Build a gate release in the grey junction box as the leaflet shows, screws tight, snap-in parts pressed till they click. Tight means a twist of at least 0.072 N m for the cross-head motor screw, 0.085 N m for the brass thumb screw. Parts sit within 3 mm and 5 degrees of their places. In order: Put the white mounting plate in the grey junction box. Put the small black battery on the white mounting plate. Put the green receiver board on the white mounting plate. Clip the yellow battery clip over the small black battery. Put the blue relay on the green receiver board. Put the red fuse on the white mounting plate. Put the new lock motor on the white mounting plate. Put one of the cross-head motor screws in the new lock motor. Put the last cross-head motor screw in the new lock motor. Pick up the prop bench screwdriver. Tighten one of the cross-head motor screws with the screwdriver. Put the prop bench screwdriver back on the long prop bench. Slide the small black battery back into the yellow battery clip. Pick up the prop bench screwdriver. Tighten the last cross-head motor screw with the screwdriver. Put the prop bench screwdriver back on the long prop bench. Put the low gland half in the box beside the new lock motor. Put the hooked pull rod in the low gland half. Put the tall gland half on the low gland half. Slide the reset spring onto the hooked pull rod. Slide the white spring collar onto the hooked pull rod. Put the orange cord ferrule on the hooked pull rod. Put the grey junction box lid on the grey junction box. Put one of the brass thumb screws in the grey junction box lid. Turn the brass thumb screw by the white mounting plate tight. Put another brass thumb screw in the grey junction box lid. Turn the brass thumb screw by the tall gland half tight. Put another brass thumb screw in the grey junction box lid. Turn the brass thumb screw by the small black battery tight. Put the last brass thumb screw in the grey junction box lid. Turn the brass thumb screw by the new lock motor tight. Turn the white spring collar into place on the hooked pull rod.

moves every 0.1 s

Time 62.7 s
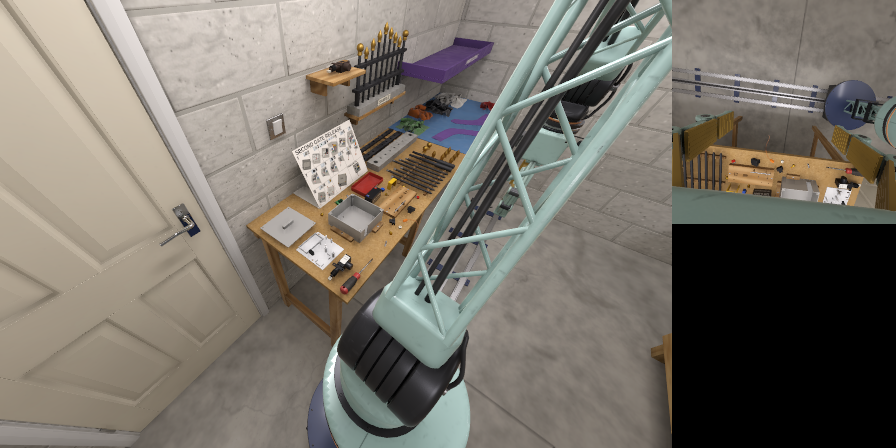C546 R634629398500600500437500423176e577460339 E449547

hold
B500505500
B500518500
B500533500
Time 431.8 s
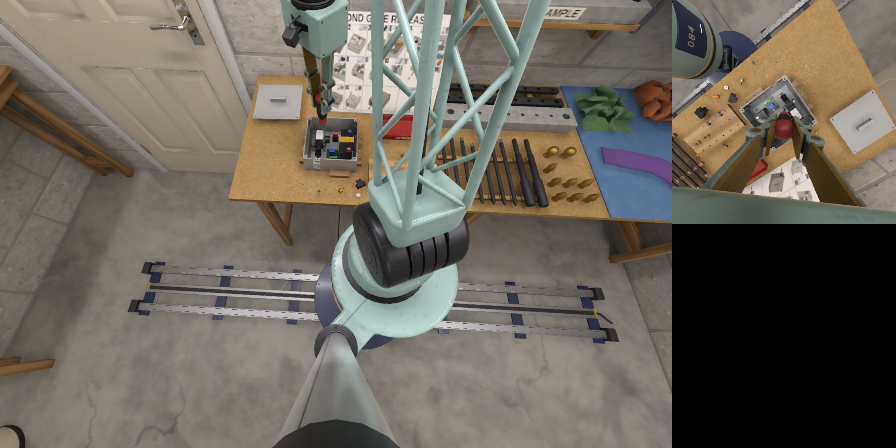C568 R487630394501600500437500578028e506443338 E455569

R500502500500539500500
R500502500500539500500
R500502500500538500500
R500502500500538500500
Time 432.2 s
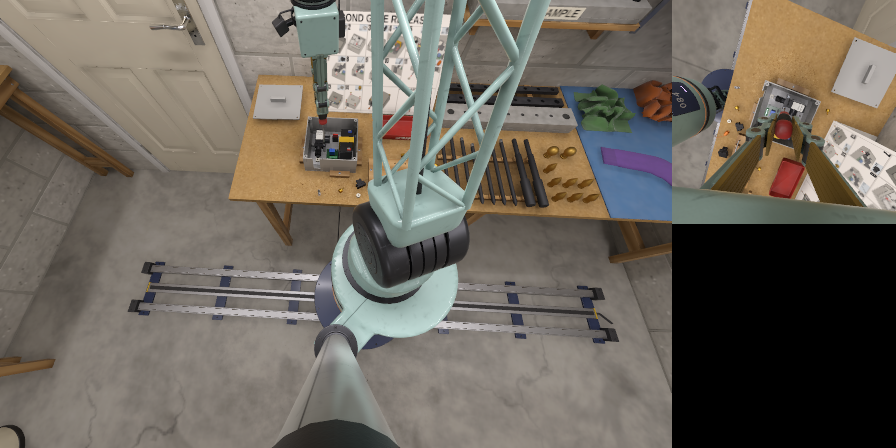C568 R487630394501600500491500600028e506443338 E455569

R500502500501538500500
R500502500501536500500
R500502500500522500500
R500502501500508500500
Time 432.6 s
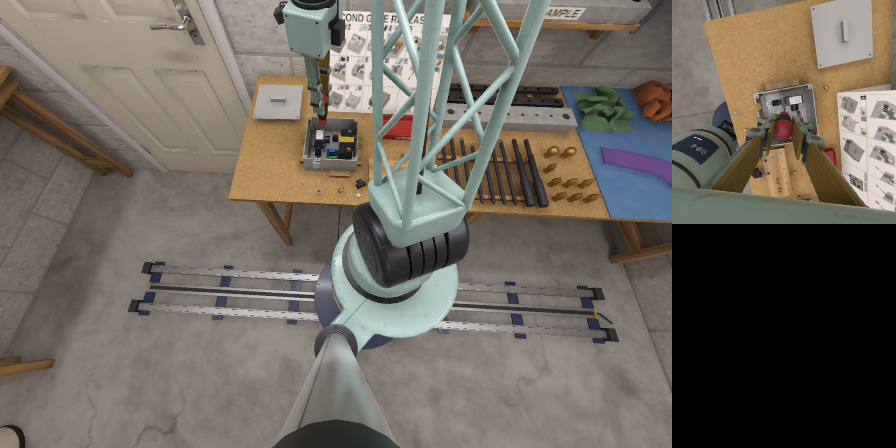C568 R487630394500600500537500593028e506443338 E455569

hold
R500502500
hold
R500502500501496500500
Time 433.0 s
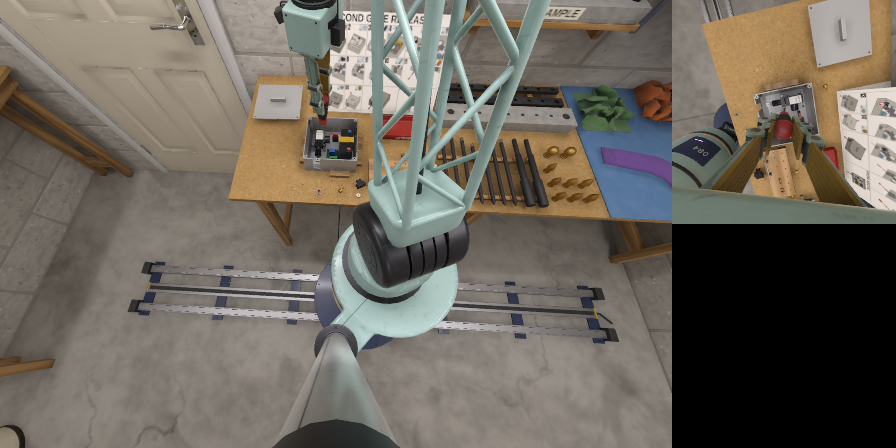C568 R487630394500600500538500593028e506443338 E455569

R500502500500493500500
R500500500500495500500
R500498500
R500497500
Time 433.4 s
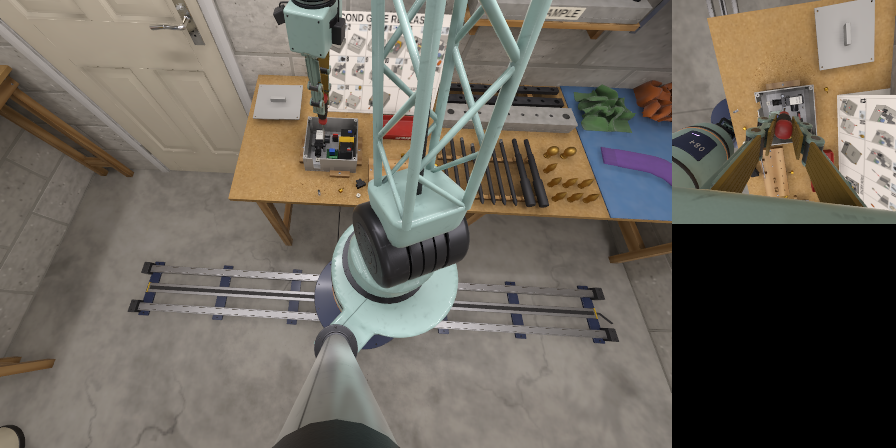C568 R487629394500600500532500595028e507443337 E455569

R500498500500497500500
R500500500500483500500
R500500500500468500500
R500500501500462500500
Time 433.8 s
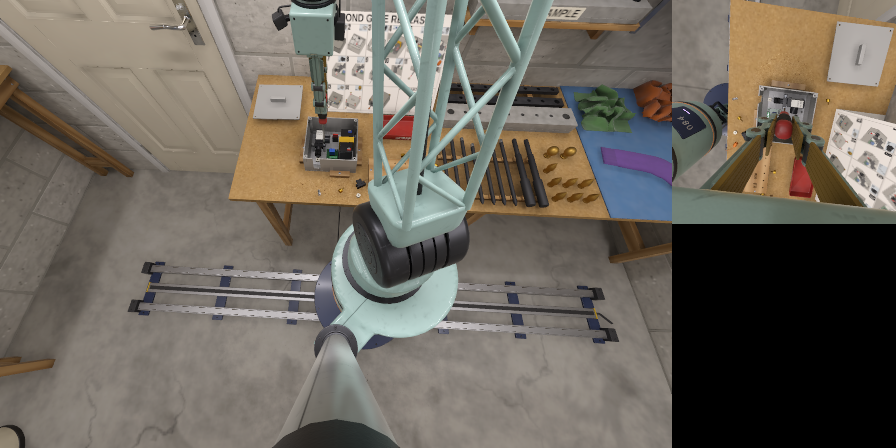C568 R487629394500600500499500600028e507443337 E455569

R500500500500462500500
R500500500500461500500
R500499500500460500500
R500499500500459500500
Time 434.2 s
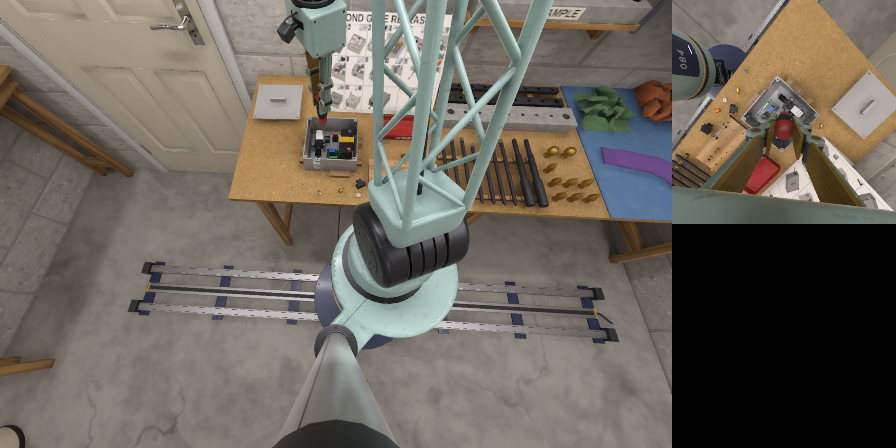C568 R487629394500600500449500586028e507443337 E455569

R500500500500459500500
R500500500500460500500
R500500500500460499500
R500500500500459499500
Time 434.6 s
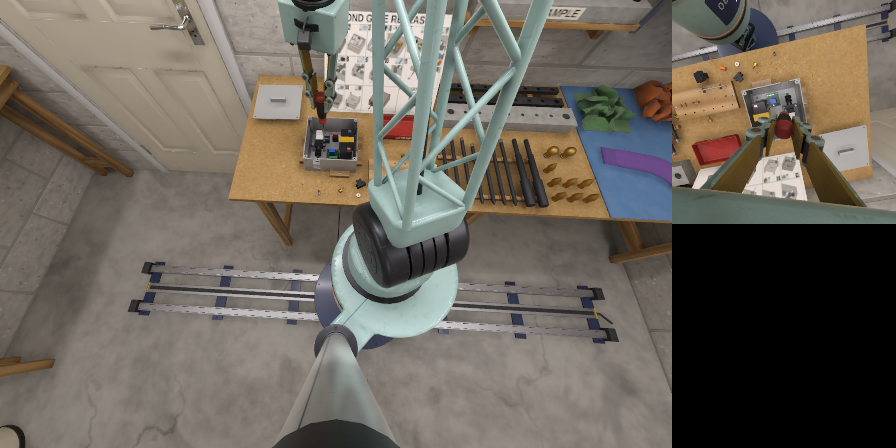C568 R487629394500600500408500539028e507443337 E455569

R500500500500459500500
R501500500499460500500
R500499500500461500500
R500500500500461500500
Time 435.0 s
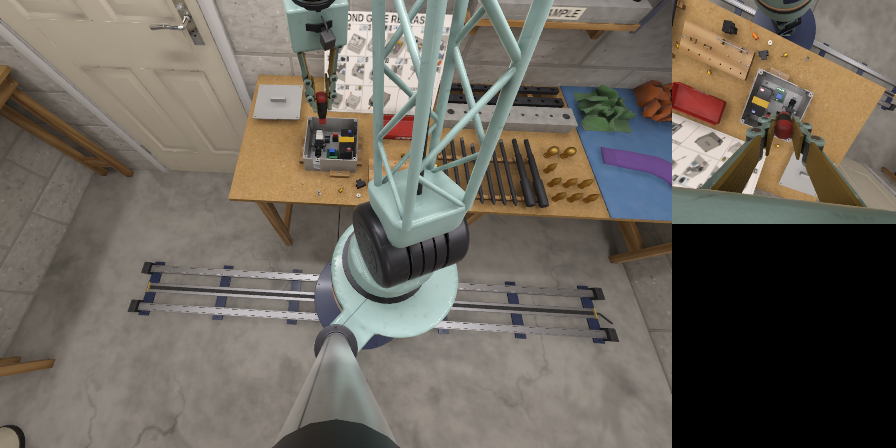C568 R487629394500600500404500471028e507443337 E455569

R500500500500461499500
R500500500500461500500
R500499500500461500500
R500499500500461500500
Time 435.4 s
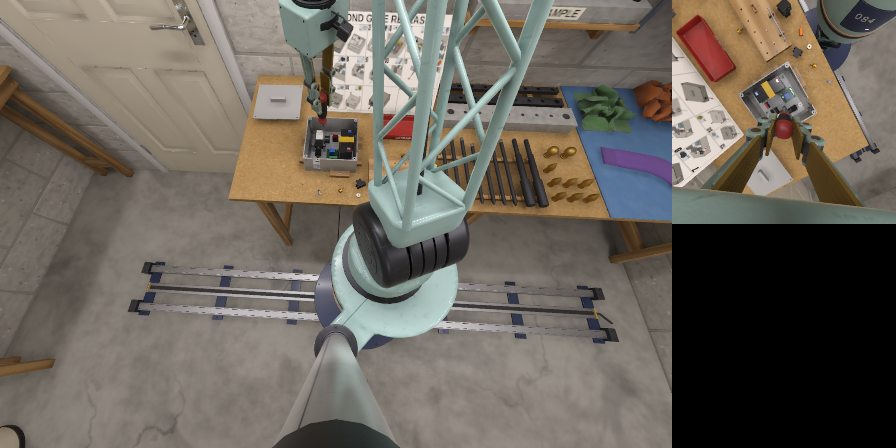C568 R487629394500600500432501427028e507443337 E455569

R500500500500461500500
R500500500500462500500
R500500500500462500500
R500500500500461499500
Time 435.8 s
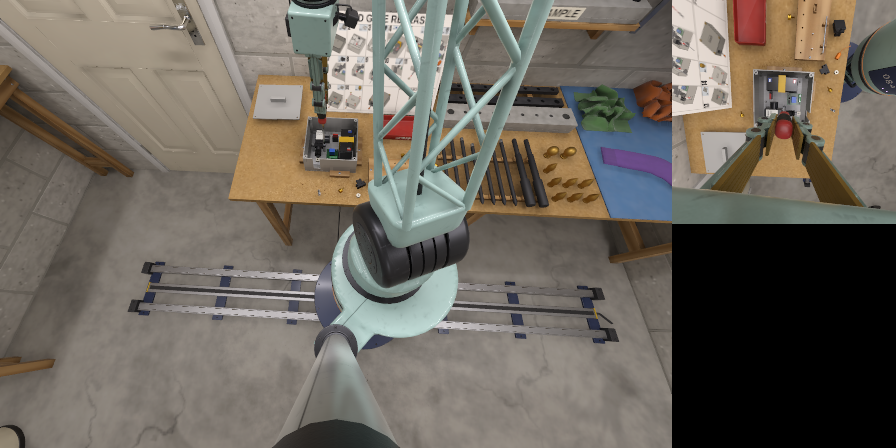C568 R487629394500600500493500400028e507443337 E455569

R500500500500461499500
R500500500500461500500
R500500500500461500500
R500500500500461500500
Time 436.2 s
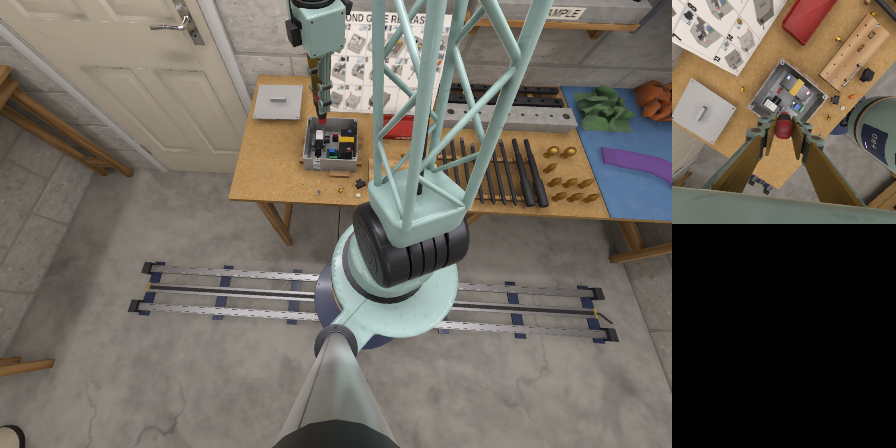C568 R487629394500600500551500414028e507443337 E455569

R500499500500461500500
R500499500500461500500
R500500500500461500500
R500500500500463500500
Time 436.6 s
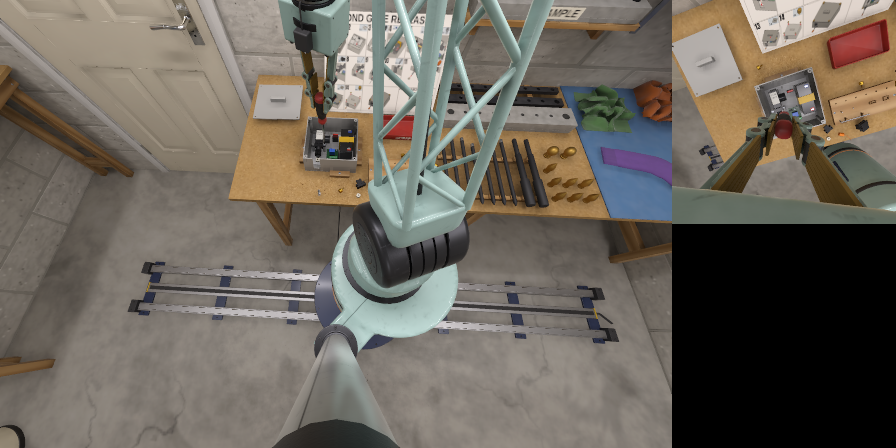C568 R487629394500600500587500451028e507443337 E455569

R500500500500477500500
R500500500500492500500
R500502500
R500504500500501500500
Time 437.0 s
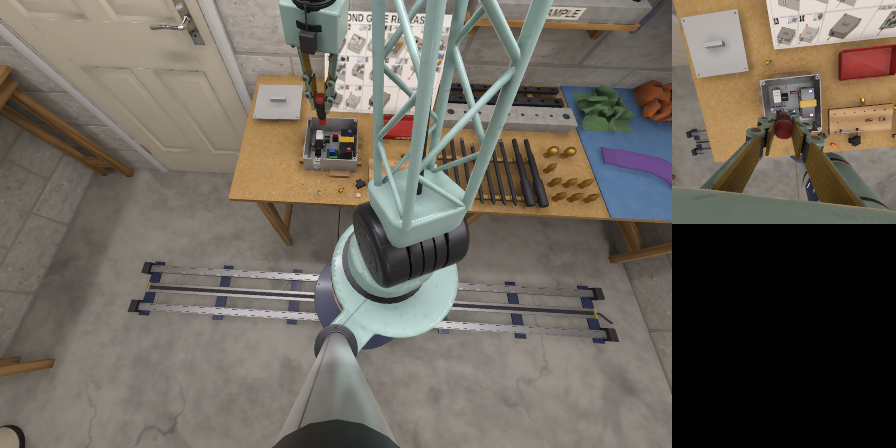C568 R487630394500600500596500471028e507443337 E455569

R501504500500513500500
R500502500500526500500
R500502500500533500500
R500502500500535500500
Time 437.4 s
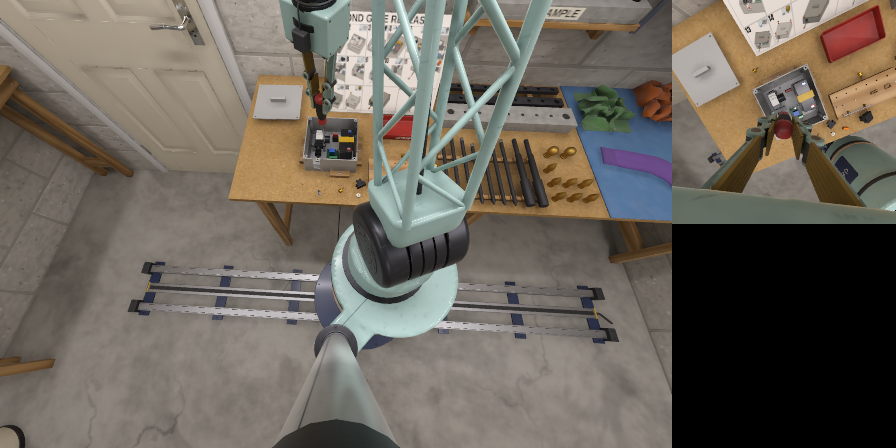C568 R487630394500600500577500436028e507443337 E455569

R500502500500535500500
R500502500500533500500
R500502500500521500500
R500502499500508500500
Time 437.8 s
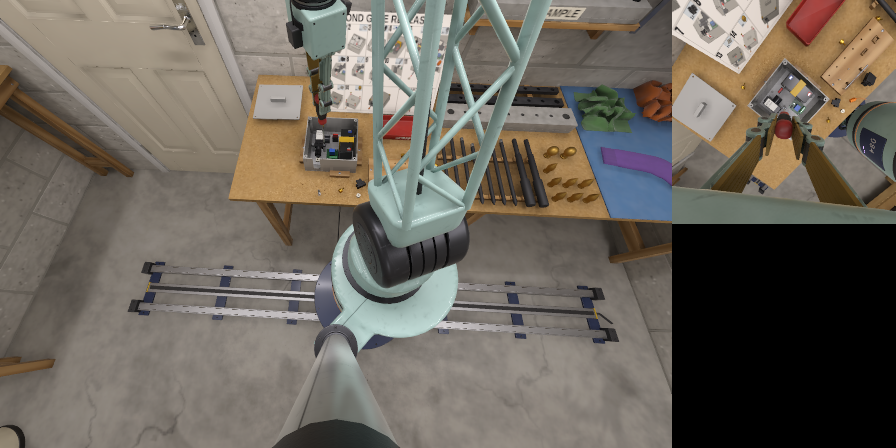C568 R487630394500600500549500413028e507443337 E455569

hold
hold
R500502500500512500500
R500502500500524500500
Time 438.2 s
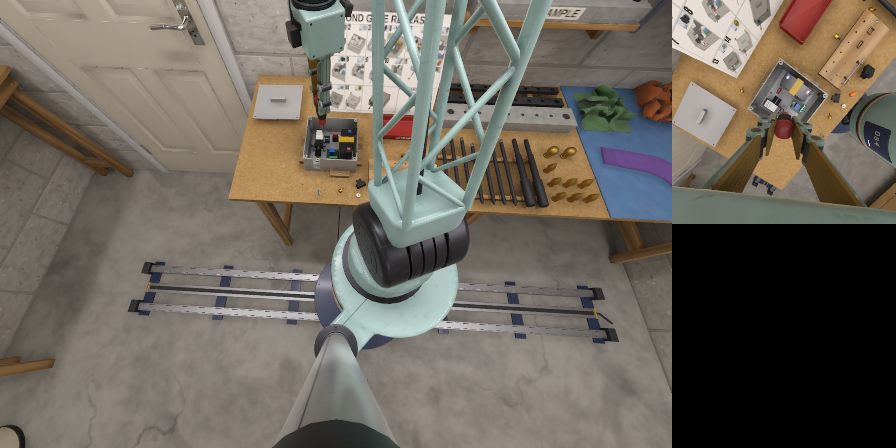C568 R487630394500600501536501407028e507443337 E455569

R500502500500528500500
R500502500500527500500
R500502500500517500500
hold
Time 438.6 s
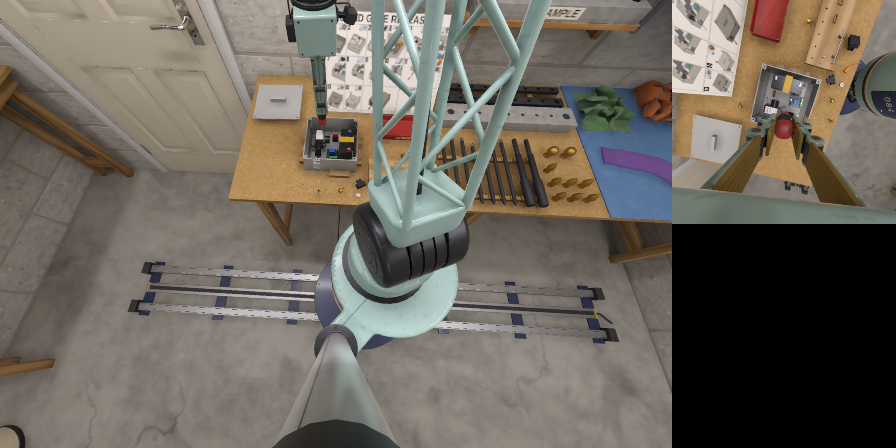C568 R487630394500600501506501400028e506443337 E455569

R500502500500501500500
hold
R500502500500502500500
R500502500500512500500
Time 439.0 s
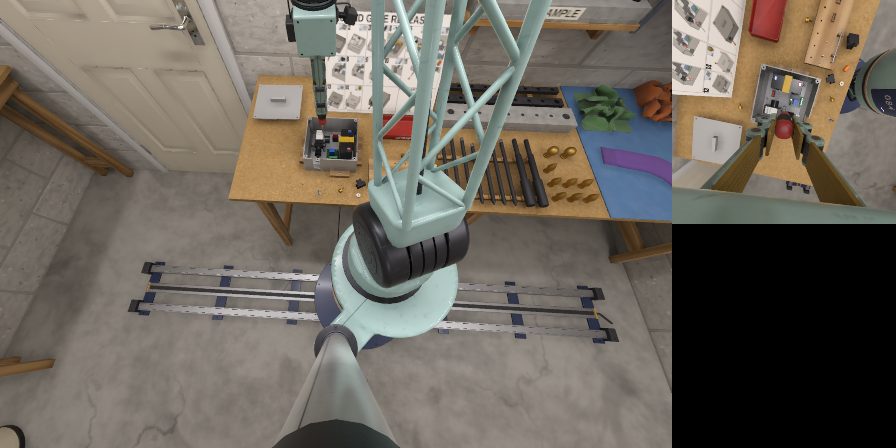C568 R487630394500600501502501400028e506443337 E455569

R500502500500523500500
R500502500500528500500
R500502500500527500500
R501502500500517500500
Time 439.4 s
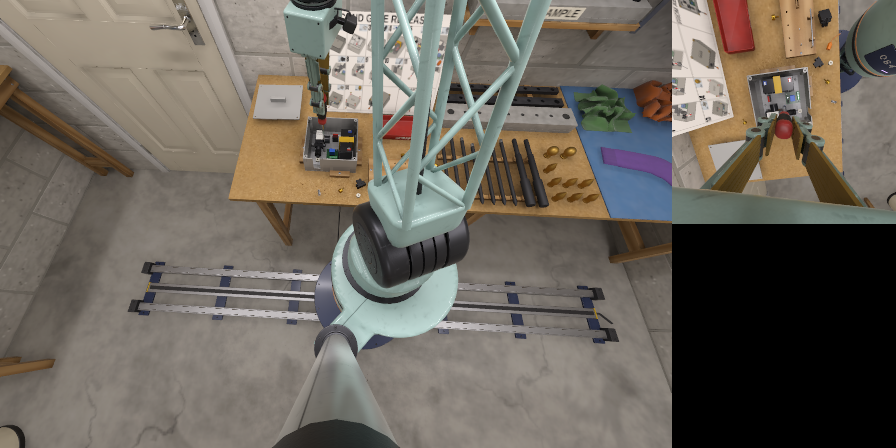C568 R487630394500600500468501405028e506443337 E455569

hold
hold
hold
R500502499500512500500
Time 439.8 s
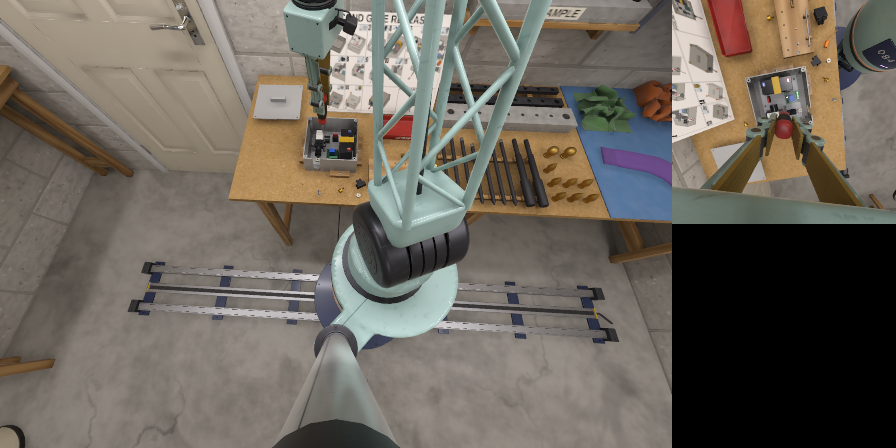C568 R487630394500600500461500408028e507443337 E455569

R500502500500524500500
R500502500500529500500
R500502500500527500500
R500502500500517500500
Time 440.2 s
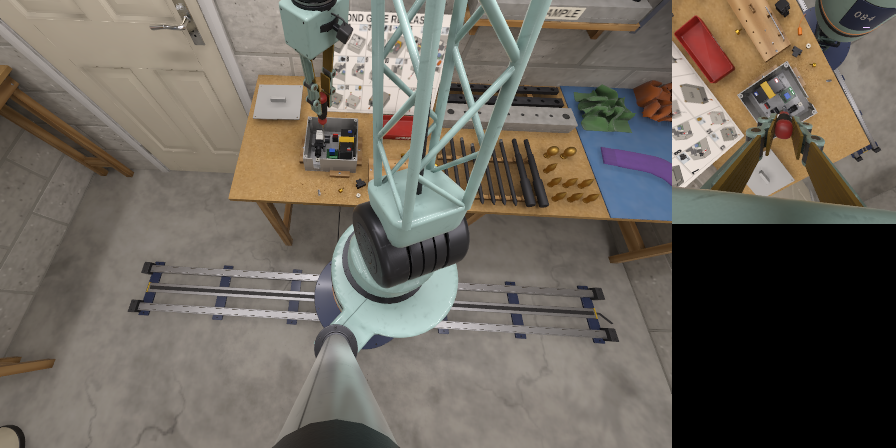C568 R487630394500600500429500430028e507443337 E455569

hold
R500502500
hold
R500502499500502500500
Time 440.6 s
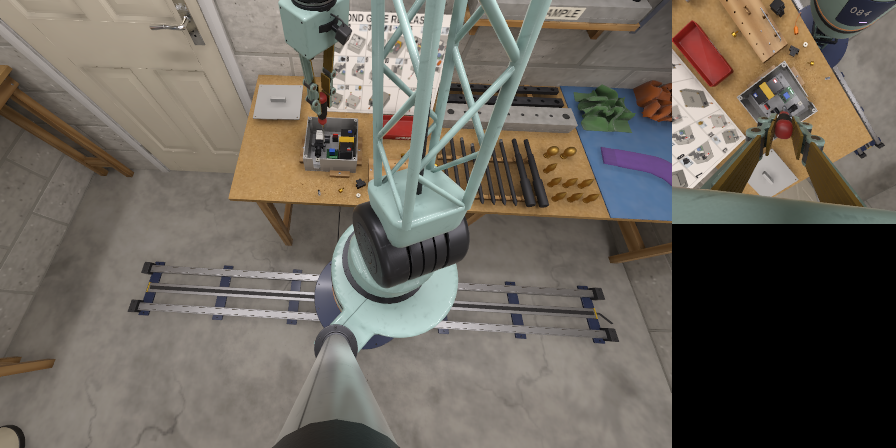C568 R487630394500600500427500431028e507443337 E455569

R500502500500512500500
R500502500500523500500
R500502500500528500500
R500502500500527500500
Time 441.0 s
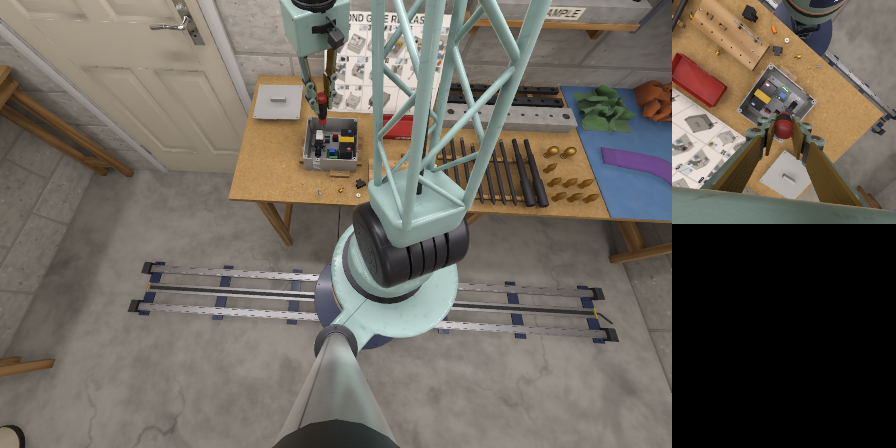C568 R487630394500600501409500459028e507443337 E455569

R500502500500517500500
hold
hold
R500502500500513500500
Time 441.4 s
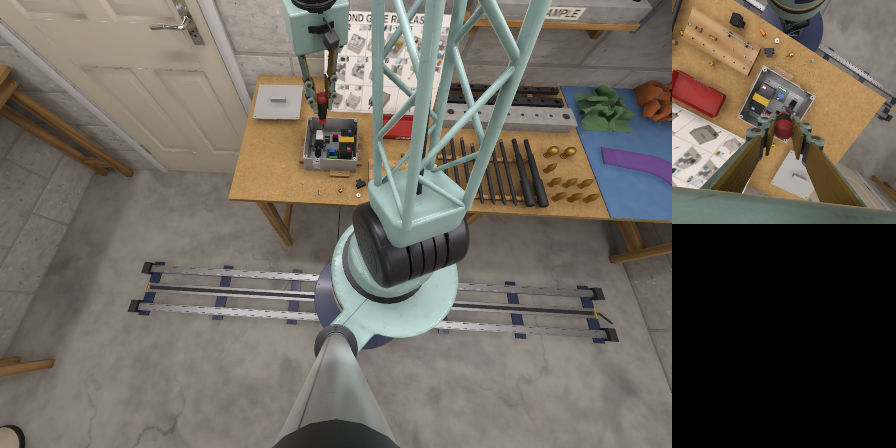C568 R487630394500600501405500470028e507443337 E455569

R500502500500525500500
R500502500500529500500
R500502499500527500500
R500502499500517500500
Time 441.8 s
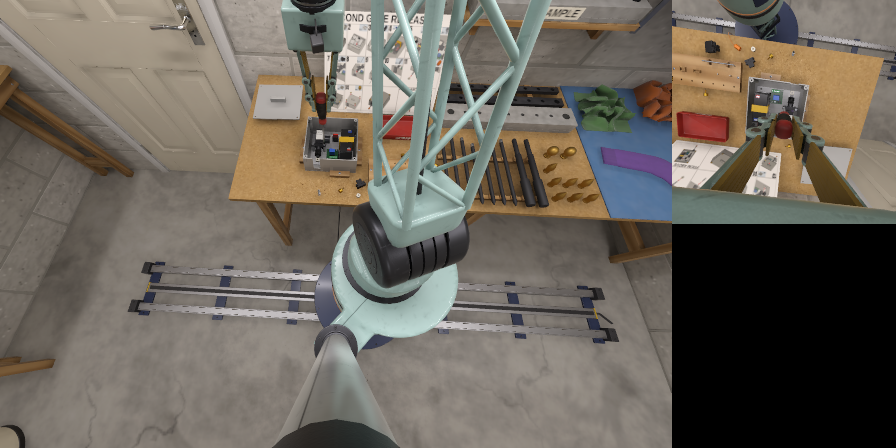C568 R487630394501600501400500509028e506443337 E455569

hold
R500502500
hold
R500502500500503500500
